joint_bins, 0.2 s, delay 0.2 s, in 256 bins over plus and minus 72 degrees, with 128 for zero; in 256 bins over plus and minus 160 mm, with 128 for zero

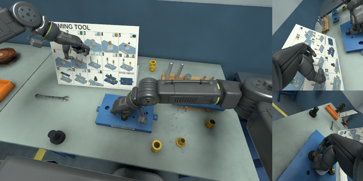R joints 74 18 -97 111 68 -48 5, 354 111 43, 0 0 -100, -1 100 0, 11, tips 11 22 91, 14 55 91, 5 36 62, -8 34 55, -18 33 50. L joints 99 72 -96 94 116 -62 -41, 518 321 190, -1 0 -100, -53 85 0, 26, tips 13 -13 91, 13 -66 92, 6 -37 63, -9 -34 56, -18 -33 50. Torso joints 714. Base. Head 9 53. Camera 128 14 545, 59 10 -80, 16 -99 0

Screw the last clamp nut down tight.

129 128 129 121 136 130 119 27 129 128 128 128 128 128 128 128 128 128 128 128 128 128 128 128 127 128 127 128 128 128 83 128 128 128 128 128 128 128 128 128 128 128 128 128 128 128 128 128 128 128 128 128
